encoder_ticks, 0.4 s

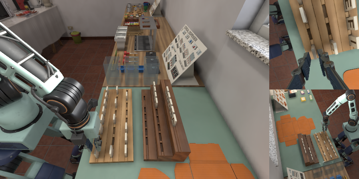R joints 42 11 27 134 -9 36 -101, 347 -94 87, 0 -1 -100, 100 6 0, 22. Torso joints 269. Base. Camera 518 -292 580, -3 72 -69, 100 3 -2
2525,2178,2360,3574,1940,2455,898,22,269,0,0,2048

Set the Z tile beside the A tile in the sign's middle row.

2499,2232,2336,3586,1889,2398,941,22,269,0,0,2048
